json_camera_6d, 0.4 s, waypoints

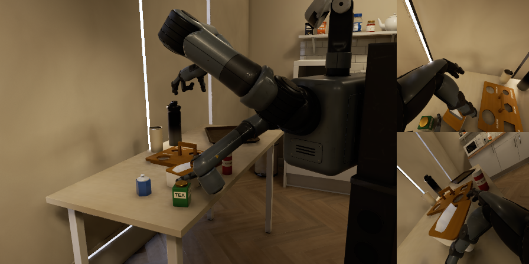R -30 170 1277, -71 22 67, 64 -19 74, 96, tips 17 -37 107, 32 130 106, 6 131 108, -21 131 104. L -34 -168 1267, -2 66 75, 100 -4 6, 92, tips 17 8 123, 29 -101 125, 6 -101 125, -13 -40 67. Base. Camera 1269, -3 -97 -24
{"right": {"position": [-0.030, 0.170, 1.277], "rotation": [-0.287, -0.958, 0.003, 0.641, -0.190, 0.744], "gripper": 0.096, "thumb": [0.017, -0.037, 0.107], "index": [0.032, 0.130, 0.106], "middle": [0.006, 0.131, 0.108], "ring": [-0.021, 0.131, 0.104]}, "left": {"position": [-0.034, -0.168, 1.267], "rotation": [-0.073, -0.751, 0.656, 0.997, -0.042, 0.063], "gripper": 0.092, "thumb": [0.017, 0.008, 0.123], "index": [0.029, -0.101, 0.125], "middle": [0.006, -0.101, 0.125], "ring": [-0.013, -0.040, 0.067]}, "base": [0.000, 0.000, 0.000]}

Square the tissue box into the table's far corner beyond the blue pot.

{"right": {"position": [-0.037, 0.178, 1.285], "rotation": [-0.284, -0.959, -0.004, 0.629, -0.189, 0.754], "gripper": 0.096, "thumb": [0.017, -0.037, 0.106], "index": [0.032, 0.130, 0.106], "middle": [0.006, 0.131, 0.107], "ring": [-0.021, 0.131, 0.104]}, "left": {"position": [-0.033, -0.168, 1.266], "rotation": [-0.072, -0.750, 0.657, 0.997, -0.041, 0.063], "gripper": 0.092, "thumb": [0.017, 0.008, 0.124], "index": [0.029, -0.101, 0.125], "middle": [0.006, -0.101, 0.125], "ring": [-0.013, -0.040, 0.066]}, "base": [0.000, 0.000, 0.000]}
